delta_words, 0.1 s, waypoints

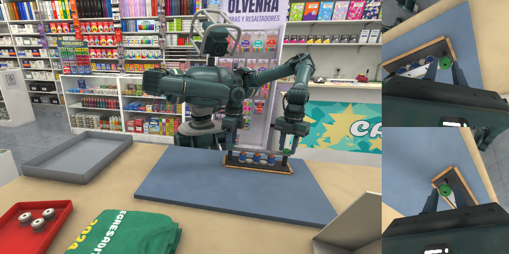R 168 349 743, 0 100 -1, 57 1 82, 35. L 380 349 696, 0 100 0, 67 0 -74, 33. Base. Camera 454, 0 35 94, 100 -1 0

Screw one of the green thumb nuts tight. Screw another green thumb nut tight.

R down 1 near 1 tipaway 0 close 35 L right 0 tipaway 0 close 33 B500500500
